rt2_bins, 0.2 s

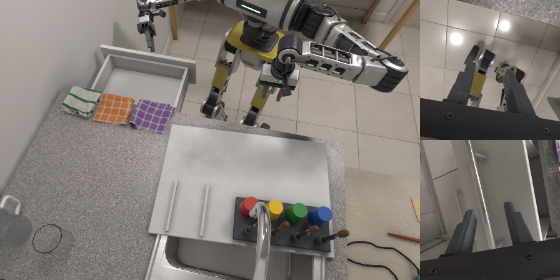R 227 -405 86, 66 63 -41, 41 15 90, 39. L 324 208 267, 0 0 -100, 33 -94 0, 39. Base. Camera 920 300 1011, -41 -22 -89, -52 85 3

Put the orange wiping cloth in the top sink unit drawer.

0 129 127 148 123 137 124 165 128 128 128 128 128 128 164 128 128 128
